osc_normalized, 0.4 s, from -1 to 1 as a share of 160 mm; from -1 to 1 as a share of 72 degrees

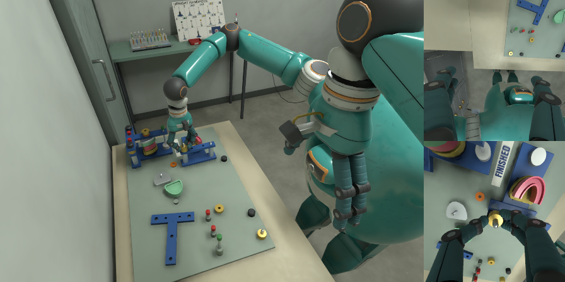R 483 -328 106, 0 0 -100, -94 -34 0, 18, tips 0 -18 145, 12 17 146, -12 18 146. L 343 146 406, 0 0 -100, 0 -100 0, 126, tips 0 75 145, 12 -74 147, -12 -74 147. Base. Camera 565 336 707, -21 -72 -66, -95 30 -2

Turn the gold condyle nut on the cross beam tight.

[-0.005, -0.007, 0.000, 0.004, -0.003, -0.683, 0.94, 0.000, 0.000, 0.000, 0.000, -0.007, 0.002, 0.000, -0.011, 0.003, 0.000, 0.000, 0.000, 0.000, 0.000, 0.000, -1.00, 0.000, 0.000, 0.000, 0.000, 0.000, 0.000, 0.000, 0.000, 0.000, 0.000, 0.000, 0.000]
